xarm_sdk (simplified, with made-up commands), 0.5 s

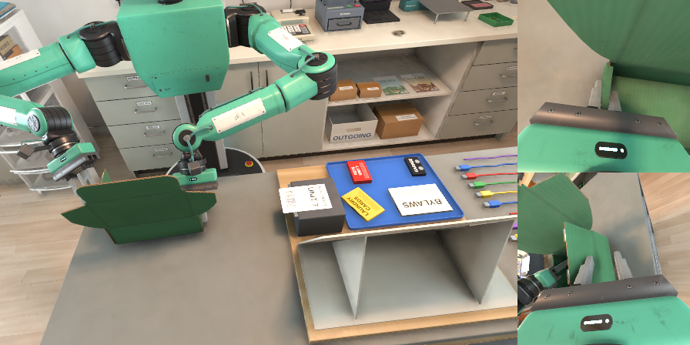R 604 -248 106, 67 33 -66, -3 -88 -47, 40. L 664 -1 25, 56 -3 -82, -4 -100 1, 9. Base. Camera 1164 92 659, -70 9 -71, 18 98 -5
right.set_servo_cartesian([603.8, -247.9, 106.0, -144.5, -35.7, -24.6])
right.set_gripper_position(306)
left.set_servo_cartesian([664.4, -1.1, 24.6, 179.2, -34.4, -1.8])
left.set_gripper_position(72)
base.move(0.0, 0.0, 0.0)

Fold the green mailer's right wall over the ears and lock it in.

right.set_servo_cartesian([619.2, -241.4, 98.7, -142.0, -34.8, -24.8])
right.set_gripper_position(592)
left.set_servo_cartesian([665.4, -1.7, 20.3, 180.8, -33.8, -3.2])
left.set_gripper_position(0)
